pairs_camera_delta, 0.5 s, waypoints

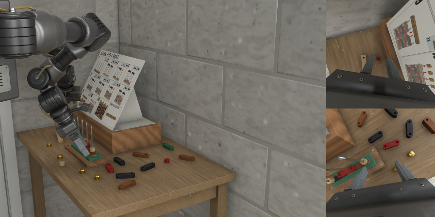R -279 141 1447, 45 82 36, 27 26 -93, 79. L -411 5 1813, -1 73 69, 100 -1 3, 34. Camera 589, -1 -96 -26

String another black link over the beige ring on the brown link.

R: position x=+135 y=+3 z=-21 rotation rx=+0.0 ry=+34.2 rz=+9.6 | L: position x=+1 y=+0 z=+0
